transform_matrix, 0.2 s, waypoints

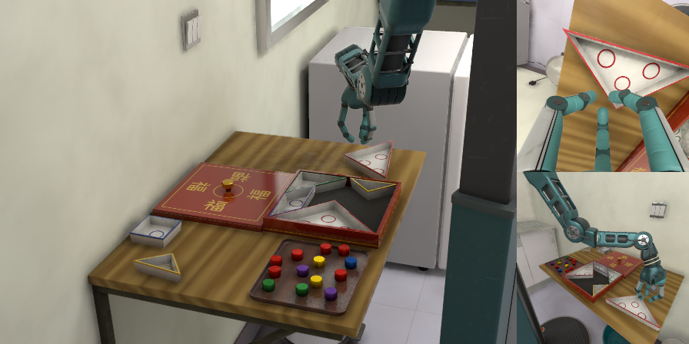R 402 -369 63, -1 1 -100, -15 99 1, 23, tips 0 -20 153, 17 10 153, -17 10 153. Base. Camera -495 1176 820, 57 -70 -43, -79 -61 -4
matrix: -0.989 -0.148 -0.005 0.402 -0.148 0.989 0.007 -0.369 0.004 0.008 -1.000 0.063; gripper: 0.023; thumb: 0.000 -0.020 0.153; index: 0.017 0.010 0.153; middle: -0.017 0.010 0.153
base: 0.000 0.000 0.000

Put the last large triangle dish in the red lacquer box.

matrix: -0.989 -0.148 0.000 0.402 -0.148 0.989 0.001 -0.369 0.000 0.001 -1.000 0.047; gripper: 0.022; thumb: 0.000 -0.019 0.153
base: 0.001 0.000 0.000
